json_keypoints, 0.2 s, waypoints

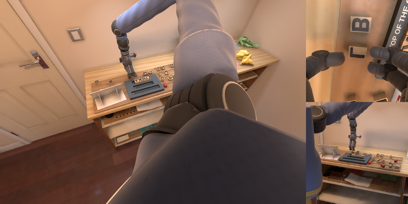R 699 -682 54, 1 0 -100, -86 50 -1, 38, tips 0 -32 159, 15 29 160, -15 29 160. Base. Head -59 51. Camera 95 -75 710, 32 -53 -78, -86 -52 0
{"arm": {"points": [697.9, -681.3, 173.5, 724.1, -696.5, 53.8, 673.6, -667.2, 53.3], "thumb": [0.0, -31.6, 158.8], "index": [15.2, 29.2, 159.9], "middle": [-15.2, 29.3, 159.9]}, "base": [0.0, 0.0, 0.000], "head": [-1.026, 0.889]}

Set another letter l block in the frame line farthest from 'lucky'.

{"arm": {"points": [699.4, -677.9, 150.7, 725.1, -693.6, 30.9, 675.0, -663.0, 30.5], "thumb": [0.0, -31.3, 158.8], "index": [15.2, 29.4, 159.9], "middle": [-15.2, 29.4, 159.8]}, "base": [0.1, 0.0, 0.000], "head": [-1.024, 0.889]}
